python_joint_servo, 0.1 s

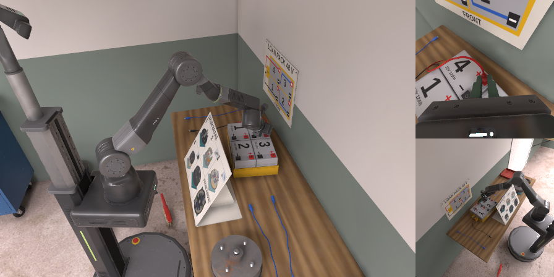R joints -27 55 67 53 28 -74, 673 364 135, 36 61 -71, 86 -50 0, 11. Torso joints 523. Base. Camera 525 -834 1013, -9 79 -61, 100 7 -6
arm.servo_j([-0.470, 0.962, 1.163, 0.931, 0.496, -1.298])
arm.gripper.move(0.011)
torso.move(0.523)
base.move(0.000, 0.000, 0.000)

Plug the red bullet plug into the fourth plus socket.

arm.servo_j([-0.468, 0.978, 1.162, 0.974, 0.480, -1.349])
arm.gripper.move(0.000)
